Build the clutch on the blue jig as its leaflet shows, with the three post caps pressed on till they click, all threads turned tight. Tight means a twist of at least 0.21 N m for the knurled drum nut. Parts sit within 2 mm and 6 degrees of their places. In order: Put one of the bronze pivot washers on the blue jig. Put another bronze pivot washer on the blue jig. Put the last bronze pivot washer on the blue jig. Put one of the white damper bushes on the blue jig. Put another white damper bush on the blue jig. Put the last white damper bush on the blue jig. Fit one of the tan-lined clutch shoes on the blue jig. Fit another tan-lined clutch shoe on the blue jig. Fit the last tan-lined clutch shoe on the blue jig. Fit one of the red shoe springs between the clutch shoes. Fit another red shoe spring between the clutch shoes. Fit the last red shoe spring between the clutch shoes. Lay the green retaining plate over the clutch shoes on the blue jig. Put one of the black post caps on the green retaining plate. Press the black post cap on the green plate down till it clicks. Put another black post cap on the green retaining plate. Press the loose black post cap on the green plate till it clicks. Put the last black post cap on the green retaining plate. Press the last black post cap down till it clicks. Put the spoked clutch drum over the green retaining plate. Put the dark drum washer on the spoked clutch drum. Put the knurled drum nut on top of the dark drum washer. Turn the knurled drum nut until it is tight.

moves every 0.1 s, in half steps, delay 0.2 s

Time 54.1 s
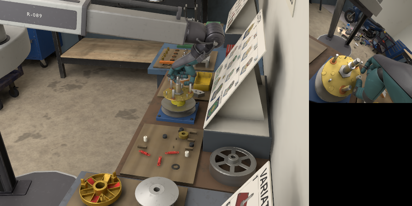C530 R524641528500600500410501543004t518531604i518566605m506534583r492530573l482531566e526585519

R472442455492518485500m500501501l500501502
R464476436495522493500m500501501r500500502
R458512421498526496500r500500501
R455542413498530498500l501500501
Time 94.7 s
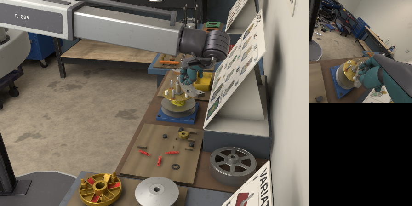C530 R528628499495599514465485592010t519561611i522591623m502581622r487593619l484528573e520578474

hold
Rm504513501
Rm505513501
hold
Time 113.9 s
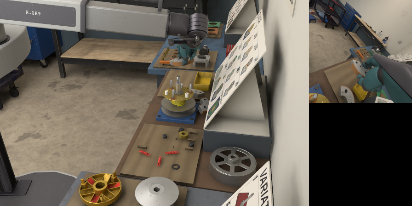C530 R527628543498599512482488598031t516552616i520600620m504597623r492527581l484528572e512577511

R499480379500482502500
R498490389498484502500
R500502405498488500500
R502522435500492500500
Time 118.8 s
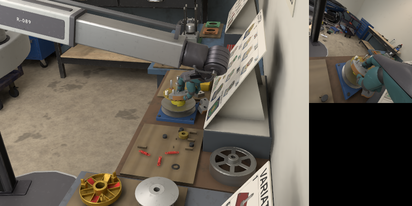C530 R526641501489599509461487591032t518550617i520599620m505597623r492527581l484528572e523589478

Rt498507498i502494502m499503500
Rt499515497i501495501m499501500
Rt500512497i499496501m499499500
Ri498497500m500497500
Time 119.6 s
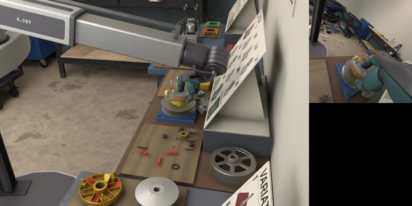C530 R526642501489599509461488591045t514538623i520598621m504600623r492527581l484528572e522590478

Ri503502500
R500494498i503501500m502491502
R500476498i502500500m501492502
R504458498494506499500i499499500m499496501
R512448499487518496500m497500499
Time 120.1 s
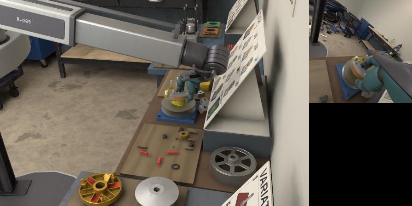C530 R526640501489599509461488591043t514539623i523600620m506595624r492527581l484528572e522589478

R516452512481536494500t501501499m497505498
R518460532477554493500t501503499i499499501m499506499
R516472546479570495500t501503498i500498500m500505499
R509486553488578498500t501503499i500499501
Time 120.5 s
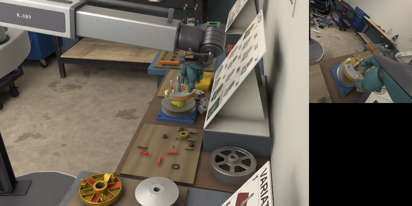C530 R528631502492600501474497597042t514540622i521599620m504594624r492527581l484528572e519578481

R505498554492582499500t501502499i500501500
R503504554496584499500t501502499i500499500
R500508550498586498500i500501500
R498510549500586498500
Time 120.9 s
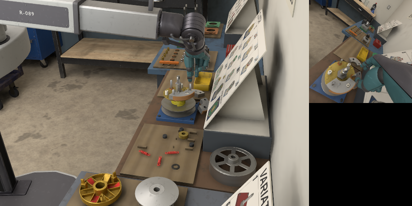C530 R531628514491599492538511592040t516543621i521599621m504599623r492527581l484528572e506572492

R500510546500584498500t500501499i500501500
R499512544500584498500
R499512544500584498500
R499512544500584500500
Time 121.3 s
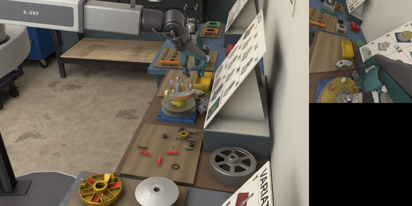C530 R531630524488599498586512550039t516545620i521599621m504599623r492527581l484528572e492573507

R499514544498584500500i500501500
R499516544498584500500
R499518544498584500500
R499518544498584500500
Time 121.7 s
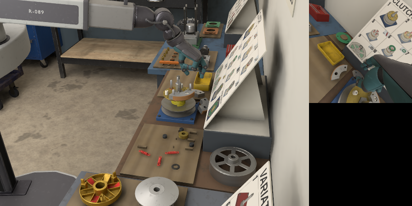C530 R530633534488599504599512489038t516545619i521599621m504599623r492527581l484528572e484574526

R502520546498586500500
R502522548496586499500
R502526546494582499500
R503534544492580497500
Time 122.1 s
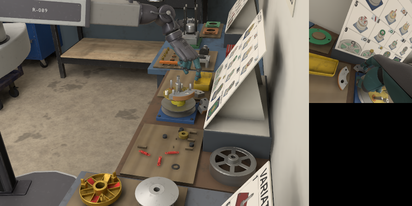C530 R530636544493599509572511431039t516545619i521599620m504599623r492527581l484528572e487578547

R505540538486572498500
R503542526482560498500
R502538516482544498500
R501532506484530500500
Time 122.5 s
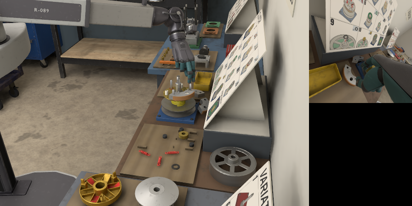C530 R531644553501600502524502403039t516545619i521599620m504599623r492527581l484528572e497585567

R502522502488518501500
R502514502494510501500
R500508500
hold
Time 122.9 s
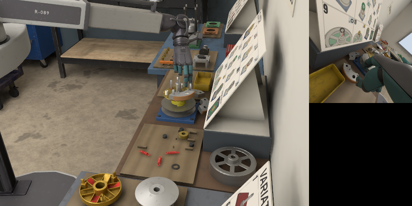C530 R531650554501600491503491400039t516545619i521599620m504599623r492527581l484528572e504595576

hold
hold
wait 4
R508508499
R516518498
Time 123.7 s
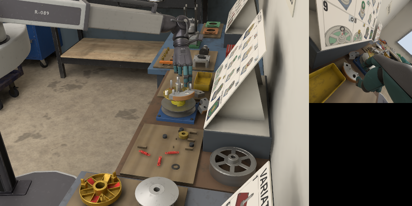C530 R531650554501600491502491400039t516545619i521599620m504599623r492527581l484528572e504596577

R518522498
R518524500
R512524501
R504524500
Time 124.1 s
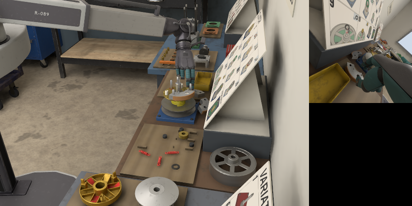C530 R534654554501600491502491400039t516545619i521599620m504599623r492527581l484528572e507599577

R500522498
R500520498
R500516498
R500510498
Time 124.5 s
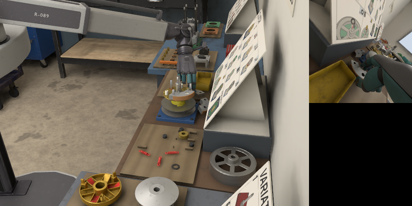C530 R535659554501600491502491400039t516545619i521599620m504599623r492527581l484528572e509603577

R502506500t500501500
Rt501502498
Rt501500499
Rt502499499
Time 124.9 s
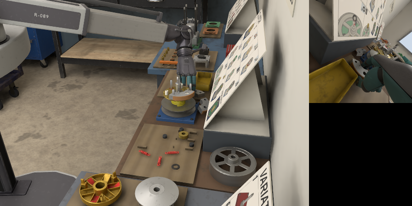C530 R535661554501600491503491400037t516547618i521599620m504599623r492527581l484528572e509605578

hold
Rt503507496i500495501m500496500
R500500498t505517491
Rt504516492i500494501
Rm500497501
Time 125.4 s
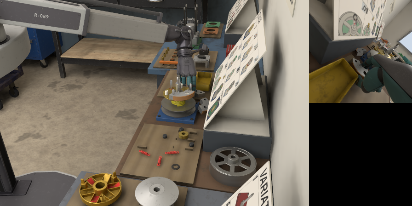C530 R535662554501600491502491400034t518549616i521598621m504597623r492527581l484528572e509606577

Rt500512494i501495502m500494501
Rt499511493m500491501
Rt498512493i501495502m500488501
Rt497511492i501492502m500487500
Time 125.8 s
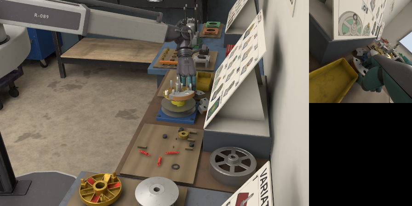C530 R535662554501600491502491400032t520553615i521601620m504598623r492527581l484528572e509606577

Ri501491502
hold
hold
R502486498
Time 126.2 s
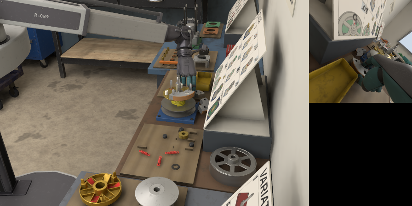C530 R535662554501600491502491400031t517552615i521599620m504597623r492527581l484528572e508606577

R502470498
R500452498
R500438498
R500444498
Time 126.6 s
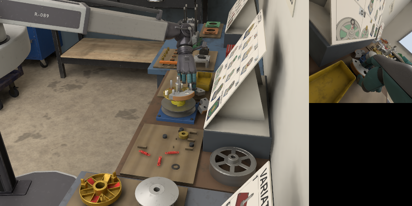C530 R535659554501600491502491400031t516551615i521598620m504597623r492527581l484528572e508603577

R500460498
R500480498
hold
R502498500
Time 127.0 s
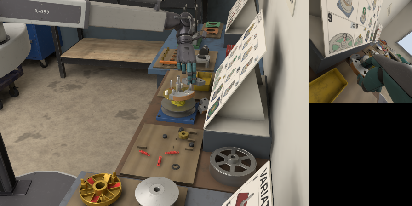C530 R535647554501600491502491400031t516551615i521598620m504597623r492527581l484528572e508593577

hold
hold
B502507500
B506521500
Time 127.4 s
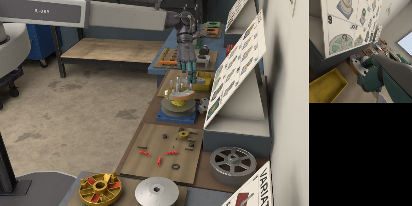C530 R535646554501600491502491400031t516551615i521598620m504597623r492527581l484528572e508592577

R502502502498500500500 B509535500
B512545500
B514552500
B515556500
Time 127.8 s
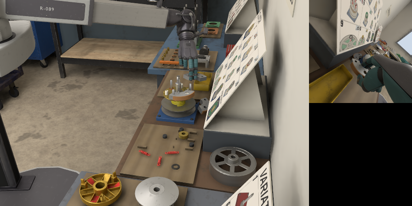C530 R537646562501600491502491400031t516551615i521598620m504597623r492527581l484528572e510593586

B515555500
B513549500
B511540500
B508528500
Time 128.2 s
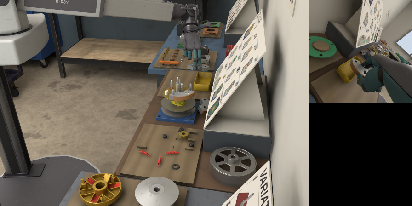C530 R544647590501599490502490401031t516551615i521598620m504597623r492527581l484528572e517593610

B504514500
hold
R498496496
hold
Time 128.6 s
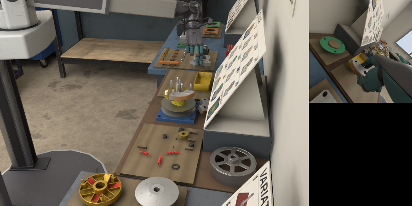C530 R547647599501599490502490401031t516551615i521598620m504597623r492527581l484528572e520593622

hold
hold
hold
hold
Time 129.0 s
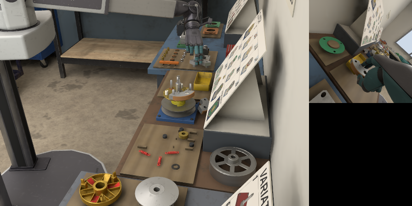C530 R547647599501600490502490401031t516551615i521598620m504597623r492527581l484528572e520593622

R496492484500502500500
R492484467500504500500
R487476443500510500500
R480468424498516500500
R475462408498520500500
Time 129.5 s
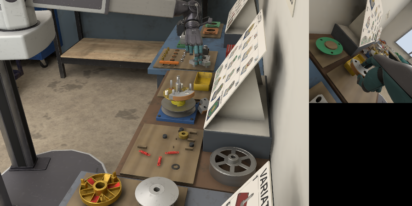C530 R546646597501600490501490400031t516551615i521598620m504597623r492527581l484528572e519591619

R473458397498526500500
R473458393498530500500
R473458393498530500500
R472460391496530502500
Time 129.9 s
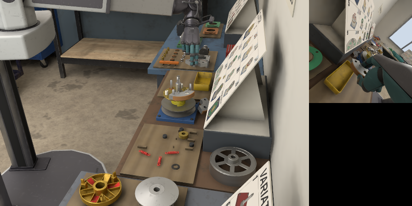C530 R541638580499599490489490401031t516551615i521598620m504597623r492527581l484528572e518584603

R474462390496530502500
R475466396498528502500
R476472402498524500500
R479480416496518500500
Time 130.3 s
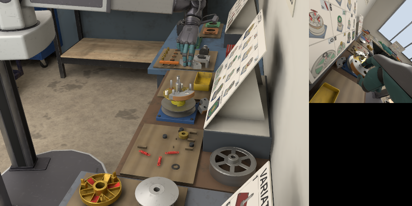C530 R534628553496599489464488408031t516551615i521598620m504597623r492527581l484528572e519577582

R484492434498512500500
R489512457498506502500
R493528477498504502500
R499532488
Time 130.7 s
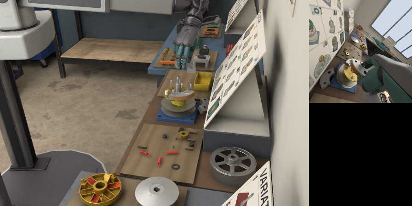C530 R529624535494599489451488414031t516551615i521598620m504597623r492527581l484528572e518574565

R501530496
R502522500
R500512500
R500504500
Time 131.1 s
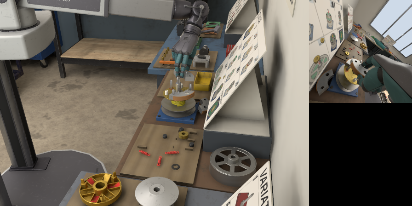C530 R528630532493599488449487415031t516551615i521598620m504597623r492527581l484528572e518579562

hold
hold
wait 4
R502500498500502496500
R504500498497506490500
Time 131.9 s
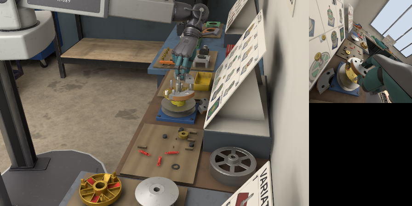C530 R528632532493599488449487415031t516551615i521598620m504597623r492527581l484528572e518581563

R504504498497506488500
R502508498
R502508498
R502508498
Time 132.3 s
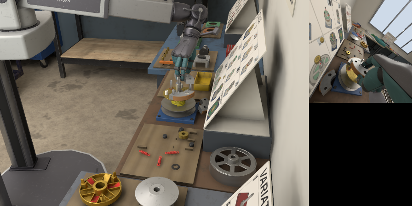C530 R529633531499599487446488417031t516551615i521598620m504597623r492527581l484528572e517581563

R500508500
R500504500
hold
hold
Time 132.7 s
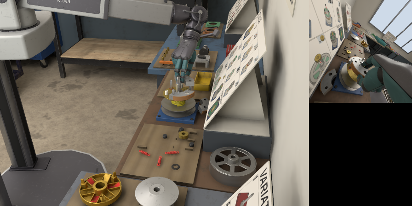C530 R529635531499599487446488417031t516551615i521598620m504597623r492527581l484528572e517583563

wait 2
R500502498
R500506498
R502508500
R502508500
R500508498
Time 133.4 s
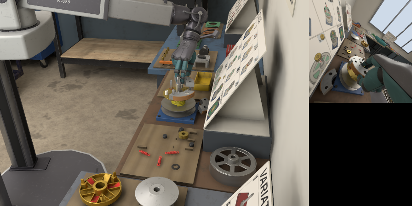C530 R529636531499599487446488417031t516551615i521598620m504597623r492527581l484528572e517583563

R500508498
R502508500
R502510500
R500510500
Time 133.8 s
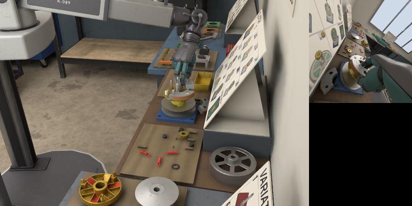C530 R529638531499599487446488417031t516551615i521598620m504597623r492527581l484528572e517585563

R500508498
R500508498
R500510498
R500510500
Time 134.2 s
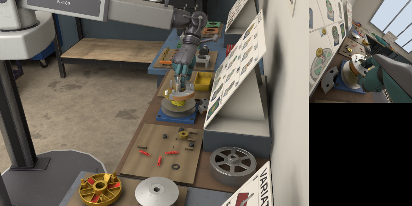C530 R529640531499599487446488417031t516551615i521598620m504597623r492527581l484528572e517587563

R502508500
R502506500t503512492
Rt504512492
Rt505512492m500490500
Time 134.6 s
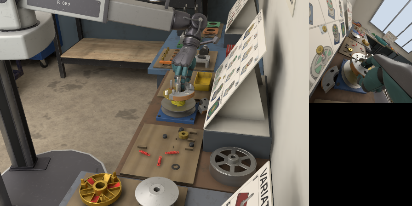C530 R529641531499599486446488417031t516551615i521598620m504597623r492527581l484528572e517589563

Rt505512492
hold
Rt501490505i500504499m500502500
R502504498t500485507i500506498m500503500
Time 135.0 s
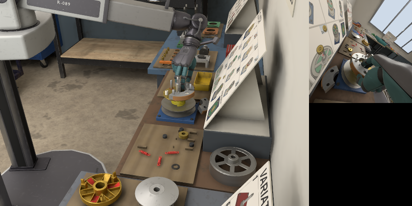C530 R529641531499599486446487417031t518551615i522598620m504597622r492527581l484528572e518589563

Rt497481508i499507497m499504500
Rt497493503i499505498m499503501
Rt498505498
R500504496t500510496m500500501
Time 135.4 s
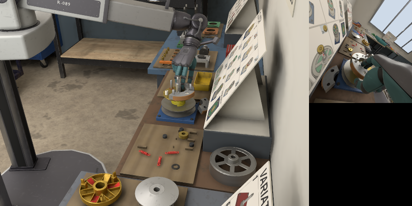C530 R529642532499599486446487417046t518539621i522601620m504599622r492527581l484528572e518589563

Rt500508497i500501500m500498501
Rt500504498i501499501m501496501
Rt500502499i501498501m501495500
Rm501494500
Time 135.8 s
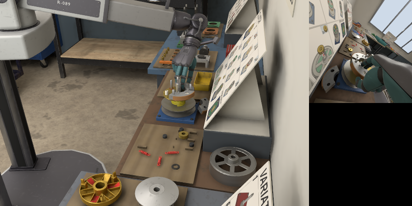C530 R529641532499599486446487417041t516544619i521601619m504600623r492527581l484528572e518589563

Ri501500500m501496499
Ri500501499m501496499
Ri500503499
R502494500i499505498m501496501
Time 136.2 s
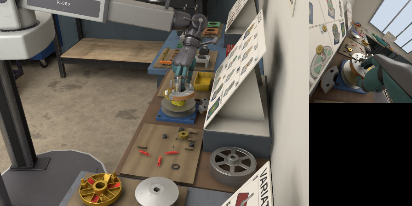C530 R529642531498599486446487417037t517546618i522599621m504598622r492527581l484528572e518589563

R502474500i498505498m500497502
R502460504500500496500i498505498m499498502
R505460511495502493500m498500502
R513472525488506485500i499501500m499503500
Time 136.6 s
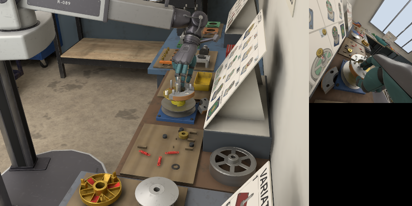C530 R529638531499599486446488417037t517546618i521601619m505596623r492527581l484528572e518587563

R523488539479510476500t500499501i500496502
R526498543475510475500i501495502
R521502538482508482500
R513502523491504489500
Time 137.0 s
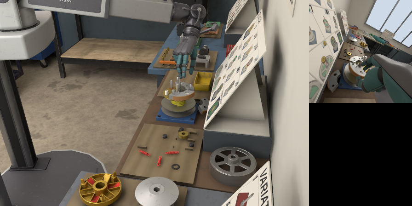C530 R533633538512596474440486421039t516546619i520602619m504598623r492527581l484528572e517583571

R507500509495502495500m500501500
Rt500501500i500499501
hold
hold
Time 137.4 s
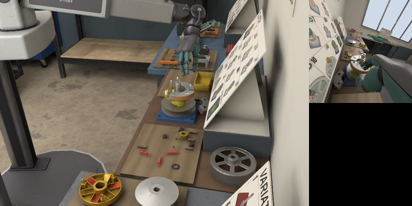C530 R536633542518593467437485424039t516545619i521599620m504599623r492527581l484528572e518586579

Rt500498501m500499500
Rt499487504i498502499m500489500
Rt498468506i496504499m501461491r500501499l500501501
Rt498453503i495505498m501448477r500502496l500501498
Rt499456499m502452467r500503499l499503499
